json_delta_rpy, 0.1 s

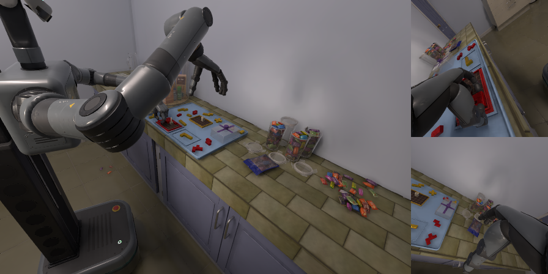R 566 -205 1119, 1 0 -100, 100 0 1, 96, tips 17 -11 123, 29 104 124, 6 105 125, -18 105 121. L 497 234 780, 0 1 -100, -45 89 1, 17, tips 17 -23 108, 26 -68 109, 6 -45 64, -14 -43 57. Base. Camera 257 -792 1345, 41 74 -54, 90 -44 8

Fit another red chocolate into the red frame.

{"left": {"position": {"x": -0.9, "y": 0.5, "z": -1.6}, "grip": 0.01}}
